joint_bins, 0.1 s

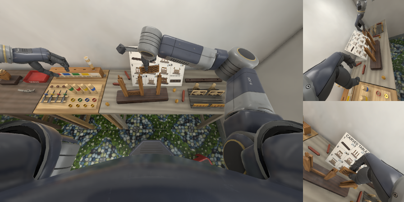R joints 11 85 -79 92 49 -91 74, 518 28 312, 0 1 -100, 100 4 0, 3, tips 16 37 125, 24 54 127, 7 55 125, -10 43 56, -22 41 50. L joints 82 75 -58 75 111 -94 -61, 442 426 358, 12 -17 -98, -55 81 -21, 37, tips 15 -21 124, 23 -73 125, 6 -73 125, -10 -40 66, -21 -39 60. Torso joints 651. Base. Head 0 62. Camera 98 2 713, 47 0 -88, 0 -100 0

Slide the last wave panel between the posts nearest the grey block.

128 126 127 128 126 128 132 1 128 128 128 128 128 128 128 128 128 128 128 128 128 128 128 128 128 128 128 128 128 128 99 128 128 128 128 128 128 128 128 128 128 128 128 128 128 128 128 128 128 128 128 128
